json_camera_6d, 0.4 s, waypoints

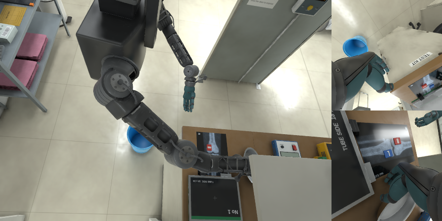R 383 319 1052, 35 66 66, -42 -52 75, 39, tips 14 20 124, 21 74 126, 4 74 125, -12 75 122. L 154 -13 1192, 0 94 -33, 12 -33 -94, 39, tips 15 -20 124, 21 -74 126, 4 -74 125, -12 -75 122. Base. Camera 1910, 15 -41 -90
{"right": {"position": [0.383, 0.319, 1.052], "rotation": [-0.837, 0.539, -0.093, -0.416, -0.518, 0.748], "gripper": 0.039, "thumb": [0.014, 0.020, 0.124], "index": [0.021, 0.074, 0.126], "middle": [0.004, 0.074, 0.125], "ring": [-0.012, 0.075, 0.122]}, "left": {"position": [0.154, -0.013, 1.192], "rotation": [0.993, 0.039, 0.109, 0.116, -0.331, -0.937], "gripper": 0.039, "thumb": [0.015, -0.020, 0.124], "index": [0.021, -0.074, 0.126], "middle": [0.004, -0.074, 0.125], "ring": [-0.012, -0.075, 0.122]}, "base": [0.000, 0.000, 0.000]}

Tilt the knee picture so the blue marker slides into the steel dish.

{"right": {"position": [0.383, 0.319, 1.053], "rotation": [-0.837, 0.539, -0.092, -0.415, -0.518, 0.748], "gripper": 0.040, "thumb": [0.015, 0.019, 0.124], "index": [0.021, 0.076, 0.125], "middle": [0.004, 0.074, 0.125], "ring": [-0.012, 0.075, 0.122]}, "left": {"position": [0.154, -0.012, 1.192], "rotation": [0.993, 0.039, 0.109, 0.116, -0.331, -0.937], "gripper": 0.039, "thumb": [0.015, -0.020, 0.124], "index": [0.021, -0.074, 0.126], "middle": [0.004, -0.074, 0.125], "ring": [-0.012, -0.075, 0.122]}, "base": [0.000, 0.000, 0.000]}
